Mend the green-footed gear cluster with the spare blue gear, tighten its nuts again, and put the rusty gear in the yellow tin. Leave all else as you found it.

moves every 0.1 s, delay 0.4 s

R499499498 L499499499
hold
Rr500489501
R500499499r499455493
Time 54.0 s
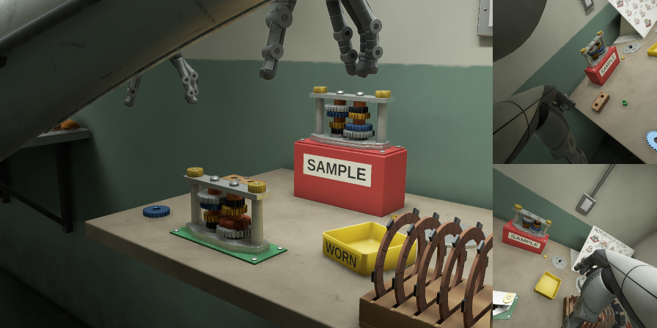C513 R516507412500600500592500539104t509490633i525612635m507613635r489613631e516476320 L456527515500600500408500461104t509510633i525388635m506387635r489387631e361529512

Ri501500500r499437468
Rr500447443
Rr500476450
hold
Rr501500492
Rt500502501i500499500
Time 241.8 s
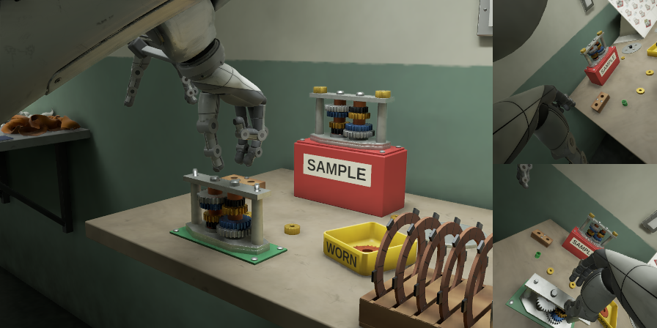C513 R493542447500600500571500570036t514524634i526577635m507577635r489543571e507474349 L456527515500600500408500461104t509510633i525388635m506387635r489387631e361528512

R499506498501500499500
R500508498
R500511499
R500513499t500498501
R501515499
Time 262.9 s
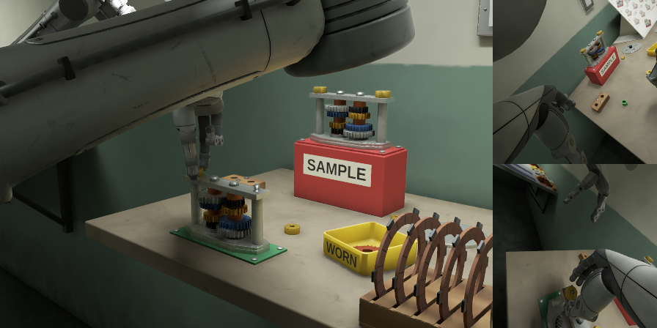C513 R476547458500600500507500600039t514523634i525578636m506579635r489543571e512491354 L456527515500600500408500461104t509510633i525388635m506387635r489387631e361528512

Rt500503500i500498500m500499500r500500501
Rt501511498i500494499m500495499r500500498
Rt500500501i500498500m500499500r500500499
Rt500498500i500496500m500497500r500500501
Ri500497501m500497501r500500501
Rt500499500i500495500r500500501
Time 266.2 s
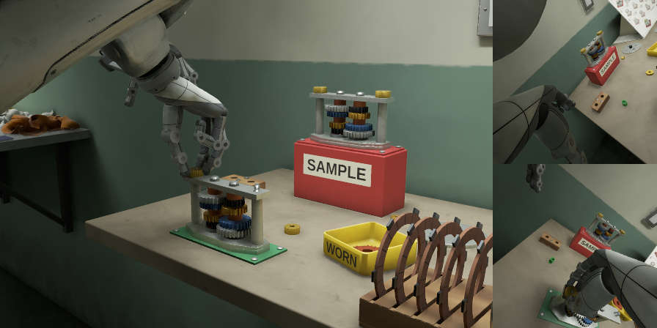C513 R477547458500600500581500559016t516532634i527564635m507565635r488547560e496475367 L456527515500600500408500461104t509510633i525388635m506387635r489387631e361528512

Rt502522493i497487495m499491496e514530504
R499499499500503500500t502525491i496485494m499490495e511530506
R499499499500514500500t503528489i496484493m499488494e498517513
R500499499500526500500t502525491i497485494m500490495
R499499498500531500500t502523492i498486494m500492496
R499499498500532500500t502525491i498485494m500491496
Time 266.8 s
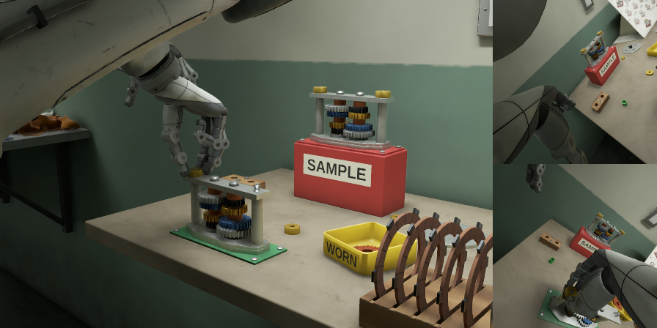C513 R477547458500600500581500559017t516532634i526564636m507565635r488547560e500485368 L456527515500600500408500461104t509510633i525388635m506387635r489387631e361528512

R500499499500533499500t502527490i497483493m500489495e473498523
R500498499500531499500t503529489m499488495
R500498499500519500500t503529489
Rt503529489
R500498499500501500500t503529489m500489495
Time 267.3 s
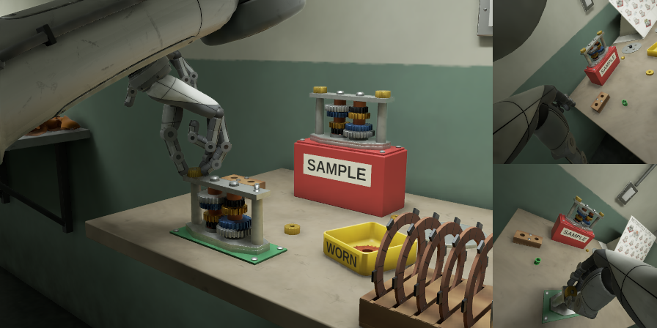C513 R477547457499600500599501512016t516532634i527564635m507565635r488547560e490485379 L456527515500600500408500461104t509510633i525388635m506387635r489387631e361528512

Rt503529489
Rt502523492i497487495m500492496
Rt500508498i499496499m500497499
R500499499500501500500t500499500i500501500m499500500e495496502
hold
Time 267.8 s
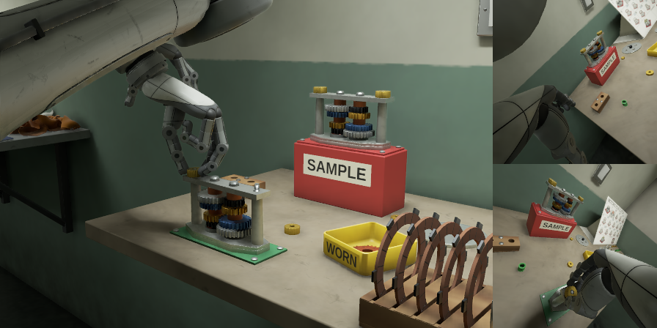C513 R477547457500600500599500489016t516532634i527564635m506564635r488547560e487485382 L456527515500600500408500461104t509510633i525388635m506387635r489387631e361528512

R499499499500496500500i500501500m500501500
R499499499500482500500t500500499i500501500e507491490
R499499498500467500500t500498500i500503500m500503500
R499498498500461500500t499494500i500508500m500508500r500498503
R500498498501460500500i499508499m501510499r500499505
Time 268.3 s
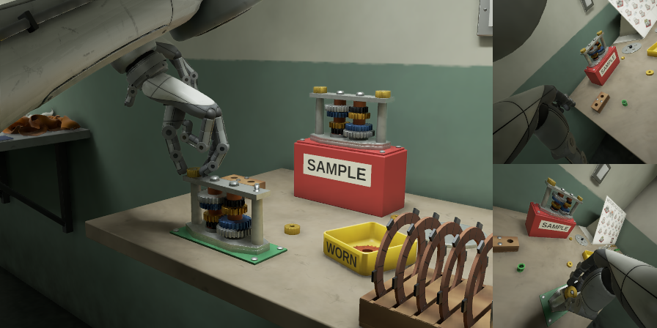C513 R477547458500600500600500491020t515530634i527566636m505566635r488547560e486484382 L456527515500600500408500461104t509510633i525388635m506387635r489387631e361528512

R500499499501459500500t500498500i499506500m501506500r501499506
R499499499500459501500t500501500m501501500r501499506
R499499498500459501500t500502500r500499505
R500499498501459501500r500498504
R500499498501460501500r500499503
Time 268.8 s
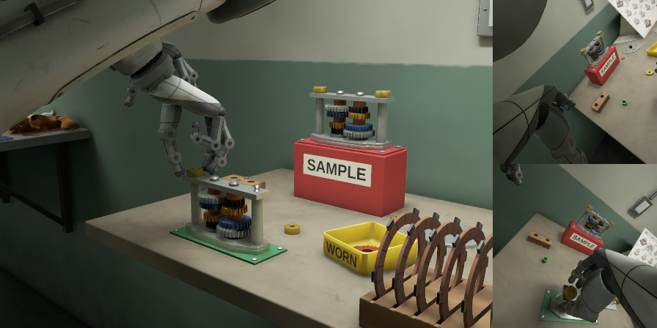C513 R477547458501600500582500557034t514525634i526574635m506576635r489546565e498481368 L456527515500600500408500461104t509510633i525388635m506387635r489387631e361528512

R500499499501462501500
R500499500501476501500
hold
hold
R499499498500500500500t500501500i499497500m500499500
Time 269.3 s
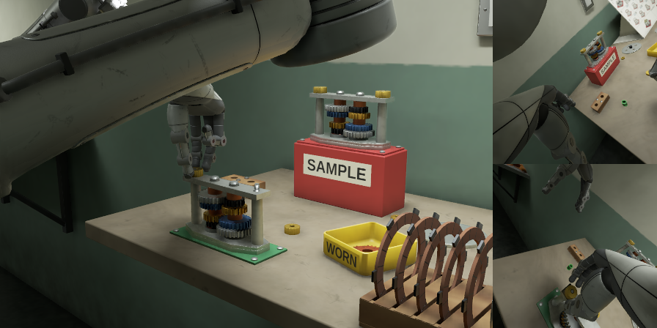C513 R476547457501600500521500598032t515526634i526575636m507574635r489544571e512493356 L456527515500600500408500461104t509510633i525388635m506387635r489387631e361528512

Rt501504501i499495500m500496501
R500500499m500496500
R499500499t500501500i500498500m500499500
Rt501508498i500496499m500496499r500500499
Rt500501500i501500500m500499500r500500501
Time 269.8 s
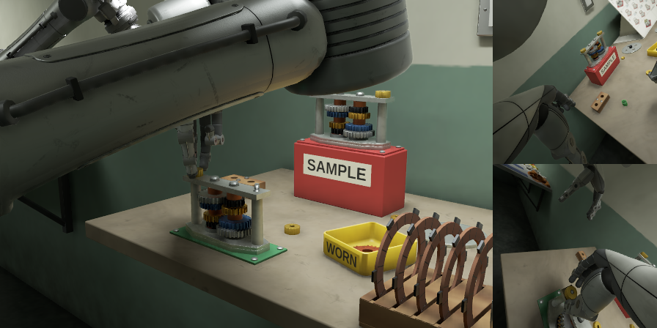C513 R477547457500600500514500599029t515528634i525572636m507573635r489544571e513495355 L456527515500600500408500461104t509510633i525388635m506387635r489387631e361528512

Rt500499500i500498500
Ri500496500m500497500r500500501
Ri500495500m500495500
Ri500497500
Rt501507499i499497499m500498499r500500499
Rt502520495i498491497m500493496r500500497
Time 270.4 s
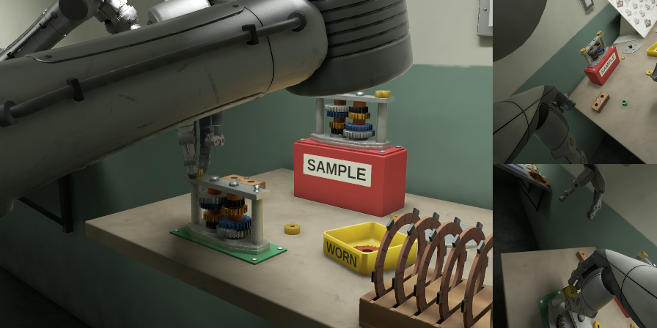C513 R476547458500600500514500599022t515530634i526567636m507568635r489544572e513495355 L456527515500600500408500461104t509510633i525388635m506387635r489387631e361528512

Rt503531489i498486494m499487493
Rt503532487i498484494m499485493r500500497
Rt503532487i497482493m499484493r500500497
Rt503531487r500500497
Rt503531487r500500497
Rt503532487r500501497
Rt503532487r500501497
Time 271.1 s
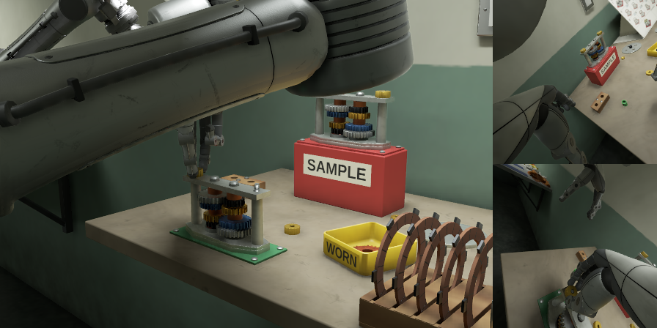C513 R477547457500600500514500599016t516533634i526565635m507566634r489544568e513495355 L456527515500600500408500461104t509510633i525388635m506387635r489387631e361528512

R499499499500503500500t503532487r500501497
R499499499500517500500t503532487r500501497
R499499499500532500500t503532487
R499499499500539500500t503532487r500501498
R499499499500540500500t503532487r500501499
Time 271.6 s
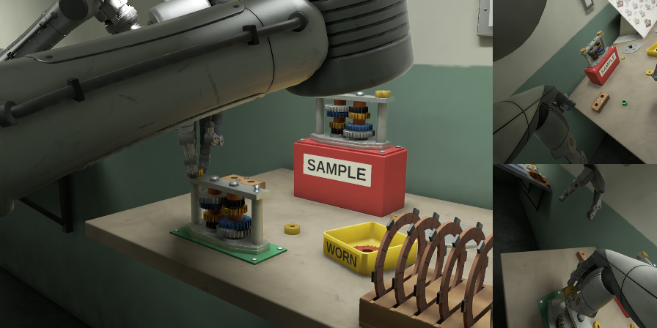C513 R477547457500600500514500599016t516533634i526565635m507566635r489545564e513495355 L456527515500600500408500461104t509510633i525388635m506387635r489387631e361528512

R499499499500541499500t503532487
R499499499500538499500t503532487
R499498500500524499500t503532487m499485493
Rt502532487
R500499499t502532487
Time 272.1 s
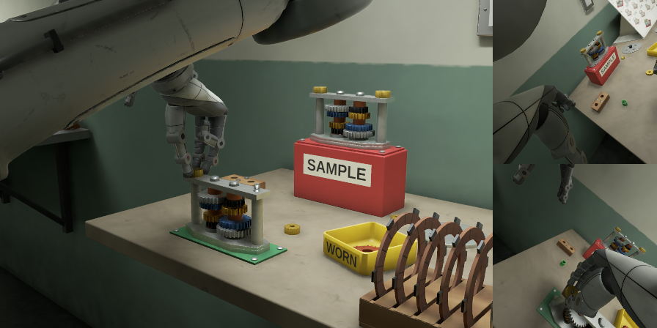C513 R476547457499600500569500573016t516533634i526565635m507566635r489546560e501482365 L456527515500600500408500461104t509510633i525388635m506387635r489387631e361528512

Rt502532486
R500498499500502500500t502532487
R500498499500512500500t502532487
R500499499500522500500t502532487
R499498499500526500500t502532487
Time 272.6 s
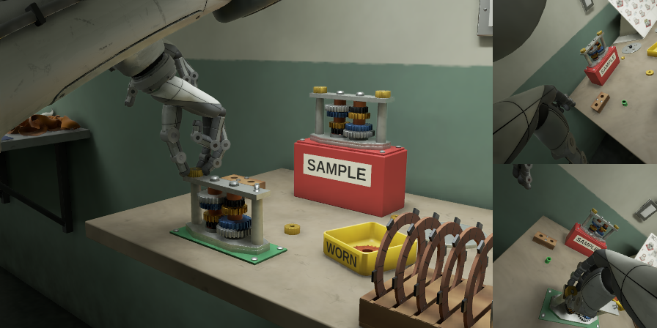C513 R476547458500600500587500550016t516533634i526565635m506565635r489546560e497480370 L456527515500600500408500461104t509510633i525388635m506387635r489387631e361528512

R500498499500527500500t502532487
R500499499500527500500t502532486
R500498499500525499500t502532487e485513520
R500498499500516499500t502532487m500486494
Rt501532486
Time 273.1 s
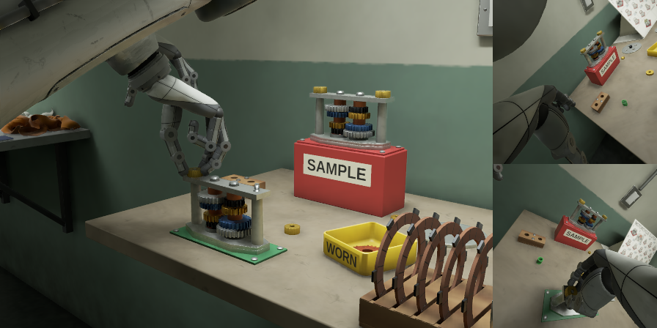C513 R476547458500600500597500525016t516533634i526565635m506565635r489546560e491480375 L456527515500600500408500461104t509510633i525388635m506387635r489387631e361528512

Rt501532486
Rt501532486m500486493
Rt501525491i498487495m500489495
R500499499500501500500t500509498i499496499m500496499
Rt500499500i500501500m499500500e496498502
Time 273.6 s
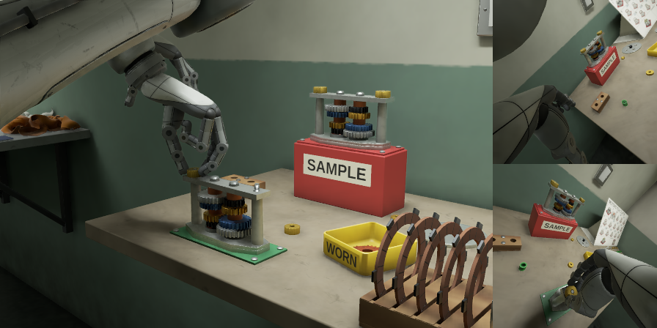C513 R476547457500600500600500491016t516533634i526565635m506565635r489546560e486483382 L456527515500600500408500461104t509510633i525388635m506387635r489387631e361528512

Rm500501500
R499499499500497500500i500501500
R499499499500483500500t500500499i500501500m500501500e507492490
R500499499500468500500t500498500i500503500m500503500
R500498498500461501500t499494500i500507500m500508500r500499503
R500498498501460501500t499494500r500499506
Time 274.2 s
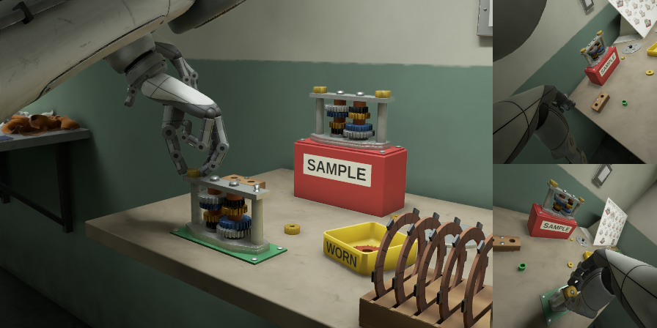C513 R477547458500600500600500491020t515530634i526567635m506567636r489546560e485482382 L456527515500600500408500461104t509510633i525388635m506387635r489387631e361528512

R499498498501460500500t500497500r500499507
R499499498500460500500t500501500m501501500r500499506
R499499499500460501500r500499505
R500499499501460501500r500499504
R500499498501461501500r500499502
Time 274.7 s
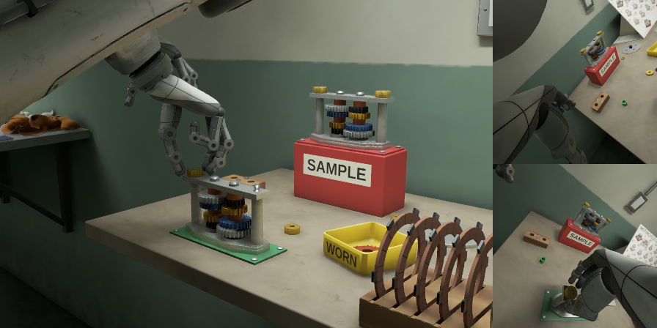C513 R477547458500600500590500544031t515526634i526573636m506574636r489545563e495479371 L456527515500600500408500461104t509510633i525388635m506387635r489387631e361528512

R500499498500464501500
R500499499501477501500
R501499499501491501500
hold
R499499499t500501500i499498500m500498500
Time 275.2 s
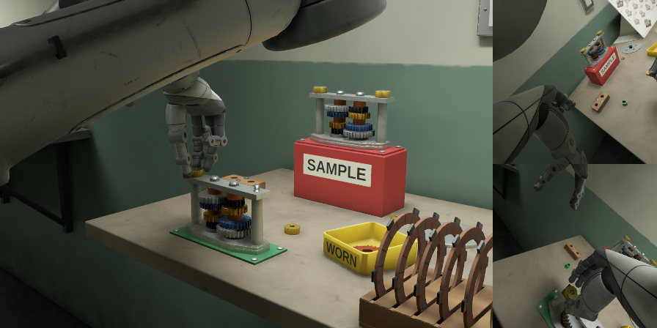C513 R476547457501600500530500596032t515527634i526574636m507575636r489544571e511491356 L456527515500600500408500461104t509510633i525388635m506387635r489387631e361528512

R499500499t501504501i499496500m500495500
hold
Rt500507499i500496499m500496499
Rt500501500i500498500m500498500
Rt500501500i500496500m500496500
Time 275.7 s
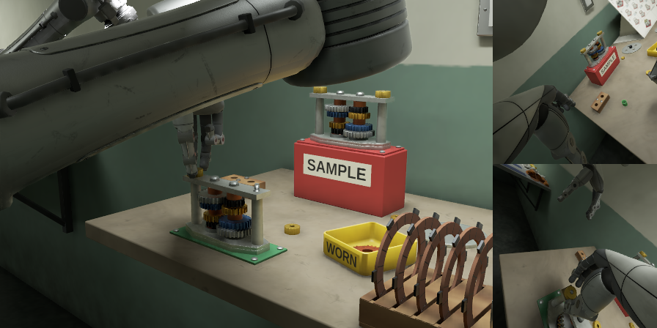C513 R476547458500600500515500599031t515527634i526574636m507575636r489544571e513493355 L456527515500600500408500461104t509510633i525388635m506387635r489387631e361528512

Ri500496500m500495500
Ri500495500m500495500
Rt501504499i500499500m500499499
Rt502517495i499494498m499494497r500500499
Rt503529490i498488495m499488494r500500497
Rt504535486i498484494m499484493
Rt503530489i498486495m499486494r500500497
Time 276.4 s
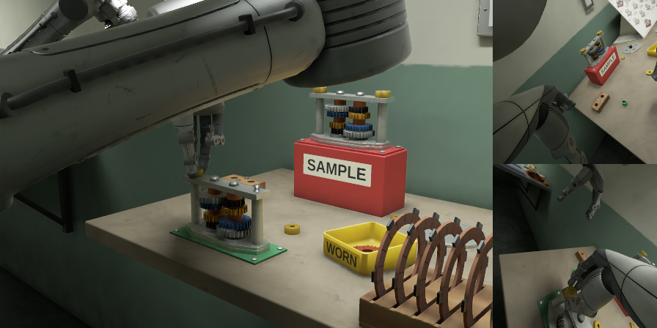C513 R476547458500600500516500599020t515530635i526566636m507567636r489543571e513494355 L456527515500600500408500461104t509510633i525388635m506387635r489387631e361528512

Rt502524492i498489496m500489495r500500497
Rt502524491r500500497
Rt502524491r500500497
Rt502525491r500501497
R499499499500503500500t502524491r500501497
R499499499500516500500t502525491r500501497
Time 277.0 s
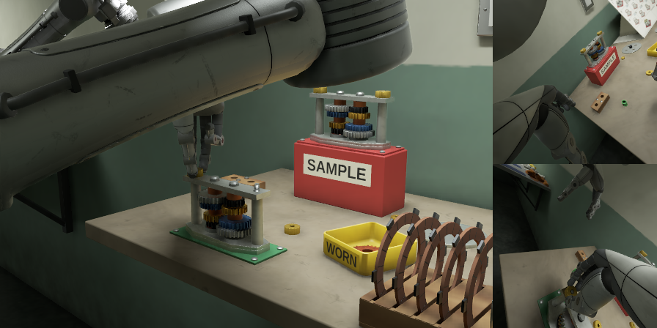C513 R476547458500600500516500599017t516533634i526565635m507565635r489544566e513494355 L456527515500600500408500461104t509510633i525388635m506387635r489387631e361528512

R499499499500531500500t502525491m499489495r500501498
R499499499500538499500t502527491m499488495
R500499499500539499500t503529489i497487495m499486494r500502499
R500499499500539499500t503532487i497485495m499484493
R500499499500536499500t503533486i497485494
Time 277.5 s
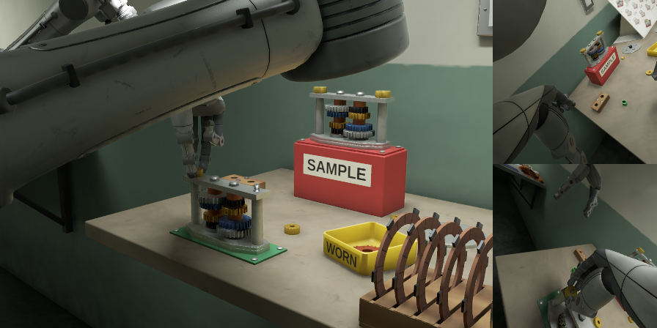C513 R476547458499600500526500597017t516533634i526565635m507566635r489545562e511491356 L456527515500600500408500461104t509510633i525388635m506387635r489387631e361528512

R500499499500523499500t503533486m498484492
Rt503533486
Rt503533486
Rt503533486
R500499499500502500500t503533486
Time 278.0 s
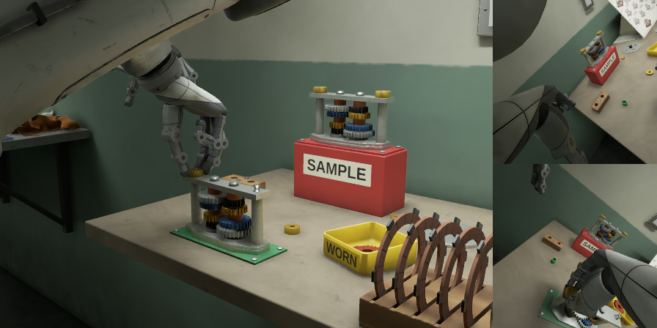C513 R476547458500600500584500554016t516533634i526565635m508566635r489547560e497479369 L456527515500600500408500461104t509510633i525388635m506387635r489387631e361528512

R500499499500511500500t503533486
R500499499500521500500t503533486
R500499499500526500500t503533486
R500499499500525499500t503533486
R500499499500516499500t503533486
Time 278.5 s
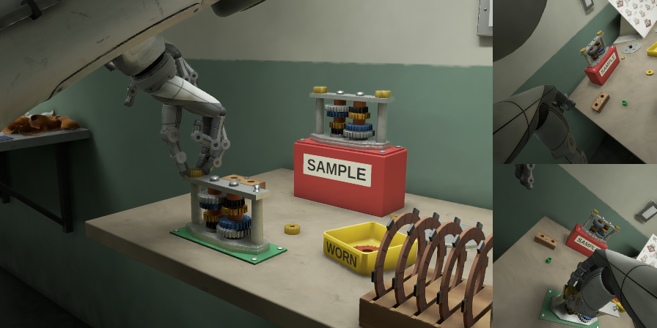C513 R476547458500600500587500549016t516533634i526565635m506566635r489547560e495479371 L456527515500600500408500461104t509510633i525388635m506387635r489387631e361528512

Rt503533486
Rt503533486
Rt503533486
Rt503533486
Rt503533486e507516503
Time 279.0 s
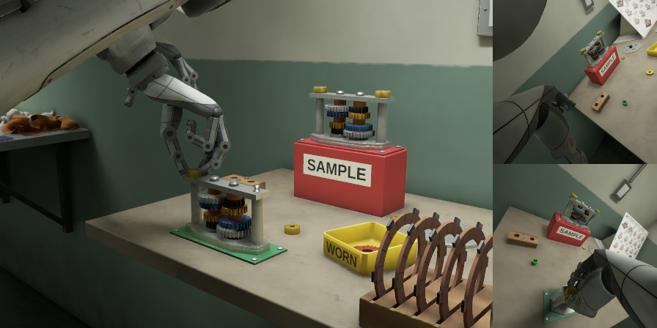C513 R476547458500600500599500515016t516533634i526564635m506566635r489547560e489479377 L456527515500600500408500461104t509510633i525388635m506387635r489387631e361528512

Rt503533486e513531505
Rt502533486e513536506
Rt502533486e510536506
R500499498500504500500t502533486e504529508
R500499498500512500500t502533486e492507510
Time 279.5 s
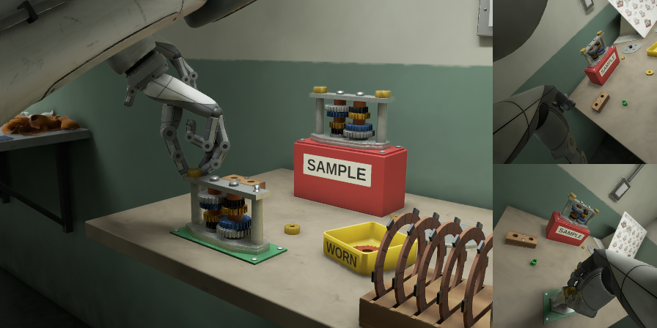C513 R476547458500600500599500516016t516533634i526564635m506566635r489547560e492485378 L456527515500600500408500461104t509510633i525388635m506387635r489387631e361528512

R500499498500520499500t502533486e482489512
R500499499500523499500t502533486e477484513
R500499499500520499500t502533487
R500499498500512500500t502532487
Rt502532487m500483492
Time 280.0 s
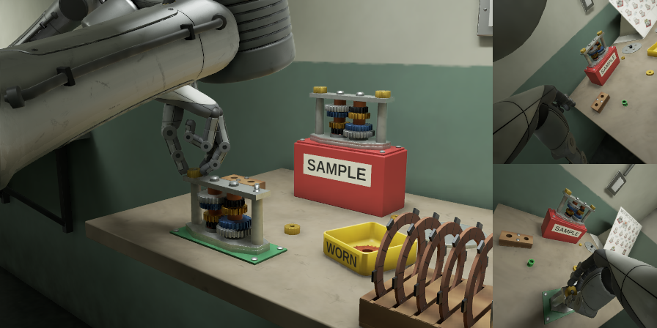C513 R476547458500600500600500500016t516533634i526565635m506566635r489547560e492493381 L456527515500600500408500461104t509510633i525388635m506387635r489387631e361528512

Rt502532487m500482492
Rt502532487
Rt501521493i498491497m499488495
R500500498500501499500t500505499i499498500m499497499e496496501
Rt500499500i500501500m499500500e494492501
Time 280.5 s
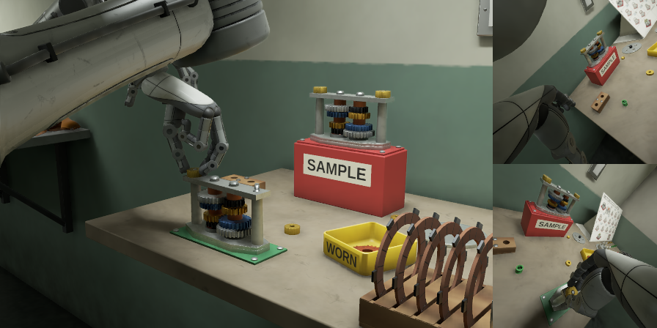C513 R477547458499600500598501482015t516534634i526563634m508567635r489547560e487491384 L456527515500600500408500461104t509510633i525388635m506387635r489387631e361528512

Rm500501500
Rt500500499i500501499e496496501
Ri500501500m500501500
Rt500498500i500504500m500504500
Rt499495500i500509500m500506499r500498504
Rt499495500i499509500r500497507
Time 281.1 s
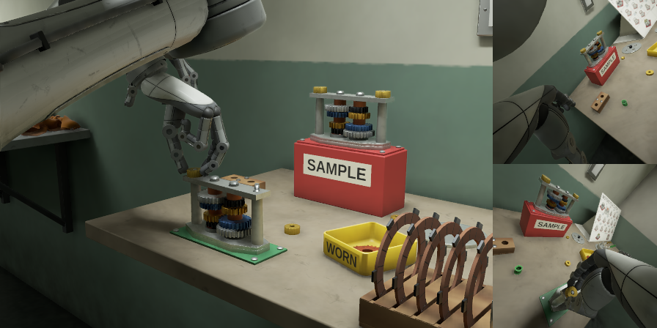C513 R477547458500600500598500481020t515531634i527565635m507568636r489547560e486488384 L456527515500600500408500461104t509510633i525388635m506387635r489387631e361528512

Rt500497500i499505501r500497507
R499497498r500499506
R499490498t500501500r500500504e495490499
R503484499501498500500r500500503e496485496
R511484499501492500500e503483489
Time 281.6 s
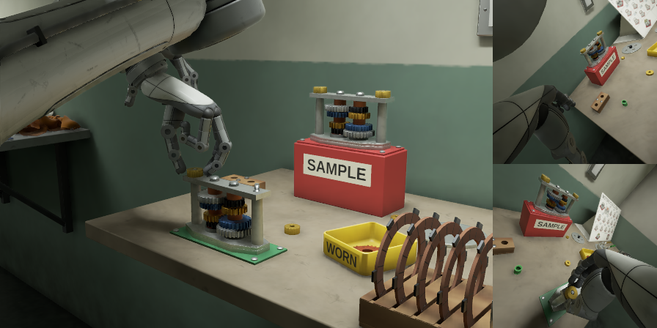C513 R477547458500600500598500481032t515526634i526574635m507574635r489544565e486487384 L456527515500600500408500461104t509510633i525388635m506387635r489387631e361528512

R520488497500486500500e509482484
R527493497500484500500e514486481
R530497497500483500500
R530500497500483500500
R530503497500484500500
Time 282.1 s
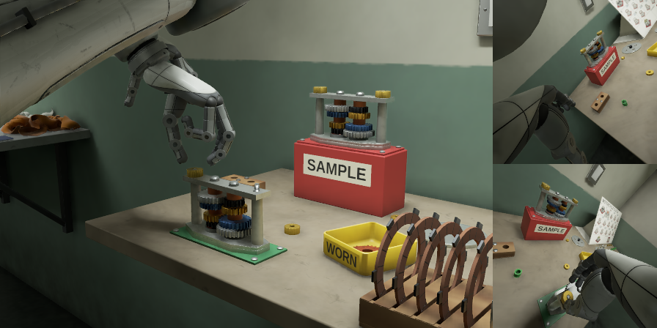C513 R480542458500600500599500489032t515527634i526574636m507575635r489543571e487479379 L456527515500600500408500461104t509510633i525388635m506387635r489387631e361528512

R529506498501484500500
R528509498501484500500
R527512497500484500500
R525515497500484500500
R523518498501484500500
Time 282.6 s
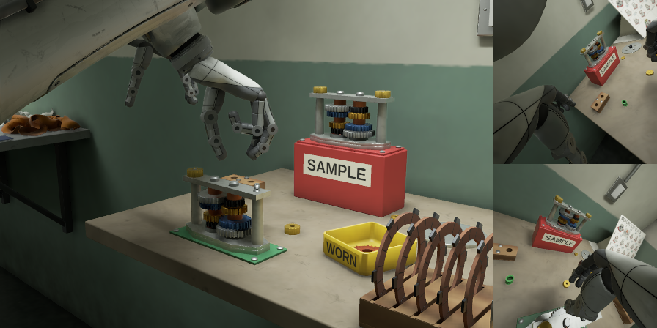C513 R495541457500600499598500518032t515527634i526574636m507575635r489543571e496478370 L456527515500600500408500461104t509510633i525388635m506387635r489387631e361528512

R519521498501484500500
R515525498501484500500
R511526498501484500500
R507525498501485500500
R502520498501487500500
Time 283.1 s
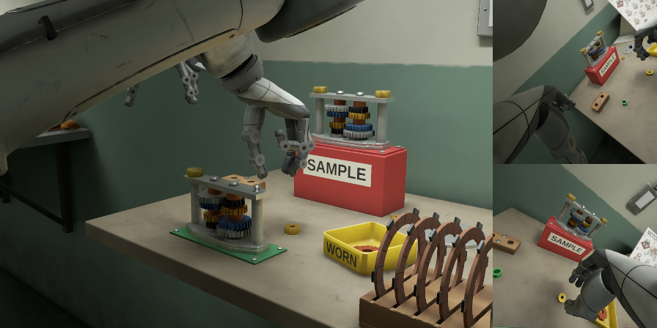C513 R509549456500600499588500547032t515527634i526574636m507575635r489543571e507485360 L456527515500600500408500461104t509510633i525388635m506387635r489387631e361528512

R500512498500492500500
R500505499
hold
hold
hold
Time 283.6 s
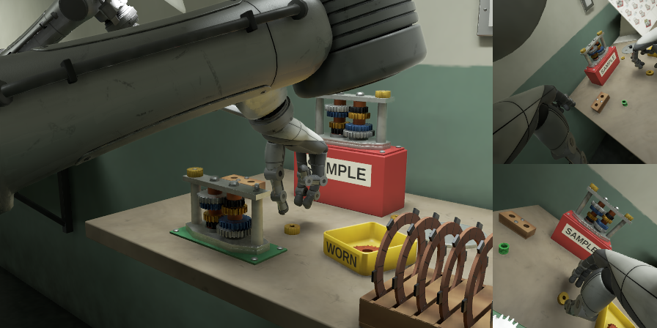C513 R515563456500600500571500570032t515527634i526574636m507575635r489543571e514496353 L456527515500600500408500461104t509510633i525388635m506387635r489387631e361528512

R499505498
R498512498
R498514498
R499512499i500498500m499499501
R499506499t501504501i500495500m499496501
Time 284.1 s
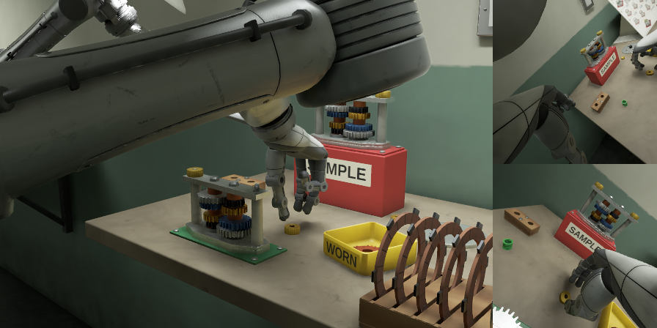C513 R515565456500600500570500572032t515527634i526574636m507575635r489543571e515498353 L456527515500600500408500461104t509510633i525388635m506387635r489387631e361528512

R499502499i500495500m500495500
Rt501504500i500496500m500495500
Rm500498499
R500500499t501507498i500496499m500497499r500500499
Rt501511497i499495498m500495498r500500497
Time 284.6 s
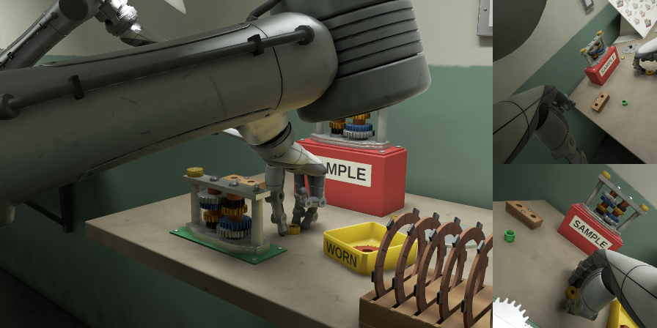C513 R514571456500600500570500572026t515529635i526570636m507571636r489543571e515500354 L456527515500600500408500461104t509510633i525388635m506387635r489387631e361528512

Rt501511497i499494498
Rt500510498r500500497
Rt500509498r500500497
Rt500509498m500495498r500500497
Rt500509498r500500497
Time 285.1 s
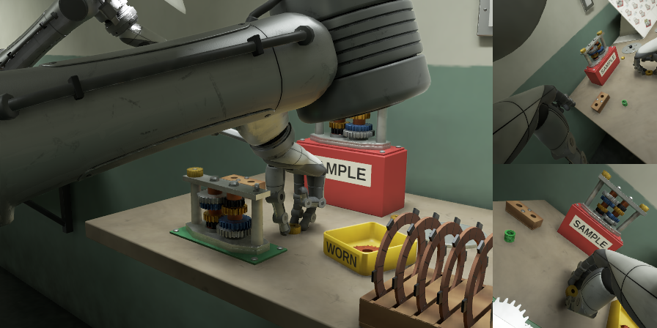C513 R514571456500600500570500572019t516533634i525567635m507568635r489544569e515500354 L456527515500600500408500461104t509510633i525388635m506387635r489387631e361528512

R499496499t500509498r500501497
R499492499t500509498r500501497
R499484498500503500500t500510497r500501497
R499475497500510500500t500510497i499496499r500501498
R498468496500514500500t500510497
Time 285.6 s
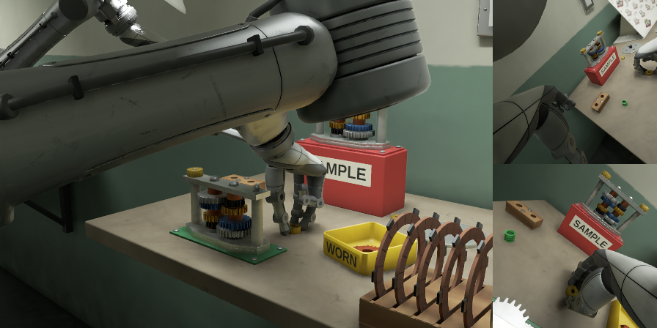C513 R514571456500600500570500572019t516533634i525567635m507568635r489544564e515500354 L456527515500600500408500461104t509510633i525388635m506387635r489387631e361528512

R496465494500515500500t500509498r500502499
R493465490500515500500t500509498
R491467485500516500500t500509498
R488470481500516500500t500509498
R485474477500515500500t500509498
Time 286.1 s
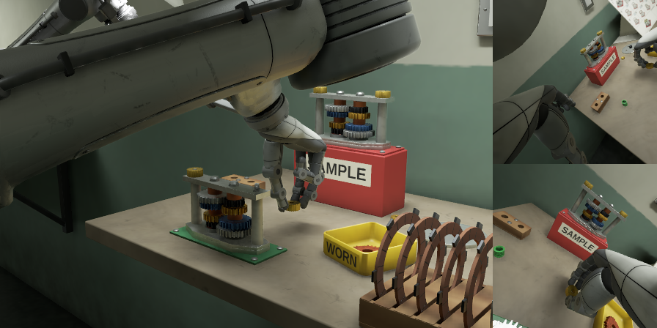C513 R514557454500600500581500558018t516533634i525567635m507568635r489546561e512491355 L456527515500600500408500461104t509510633i525388635m506387635r489387631e361528512

R483480474499515500500t500509498
R481487471499515500500t500509497
R482495472499515500500t500510497
R484504477499515500500t500509497
R490507484499512500500t500509498
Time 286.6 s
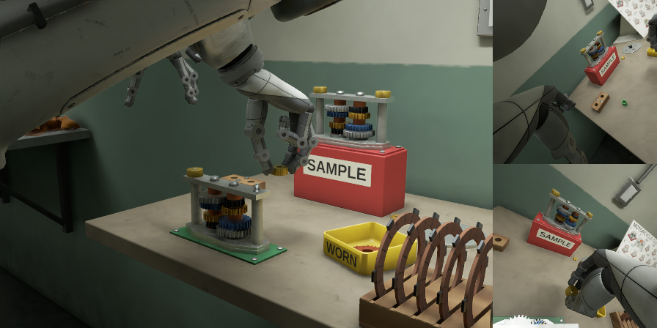C513 R507543444500600501595500532019t516533634i525567635m507568635r489547560e508478353 L456527515500600500408500461104t509510633i525388635m506387635r489387631e361528512

R495504492499506500500t500509498
Rt500509498
Rt500509498
Rt500509497
R499500499t500509497
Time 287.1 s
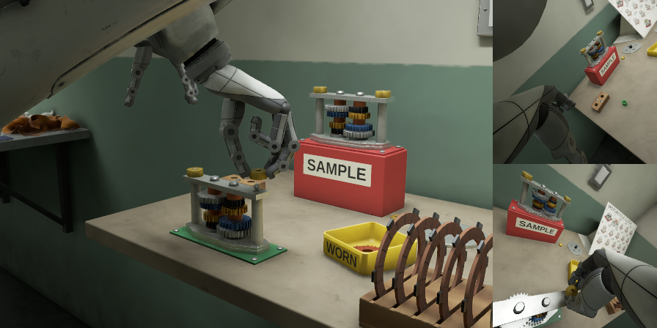C513 R500543435500600501599500510019t516533634i525567635m507568635r489547560e506475352 L456527515500600500408500461104t509510633i525388635m506387635r489387631e361528512

R499501499t499509497
R499502499t499509498
R499503499t499509498
R499504499t499509498
R499504499t499509498i500496499
R499503498t499509497
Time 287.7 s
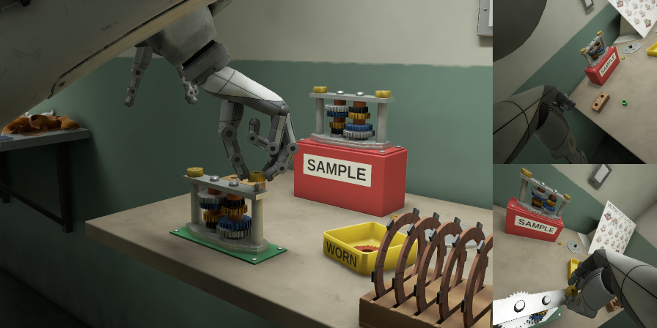C513 R500544435500600500599500510019t516533634i525567635m507568635r489547560e506475353 L456527515500600500408500461104t509510633i525388635m506387635r489387631e361528512

Rt499509497
Rt499509497
Rt499505499i499497499m499497499
Rt499505499
Rt499503500i500499500m500498500
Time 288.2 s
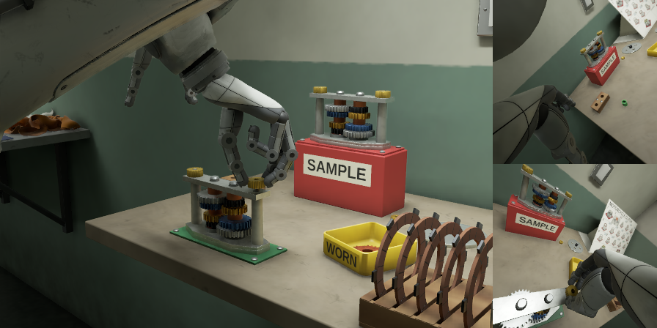C513 R500546435500600500599500510018t516533634i526567635m507568635r489547560e506476353 L456527515500600500408500461104t509510633i525388635m506387635r489387631e361528512

Rt500501500i501500500m501500500
Rt500500499m501500500
Rt500499499i500501499m500500499
Ri499501500m500501500
Rt500499500i499502500m500501499
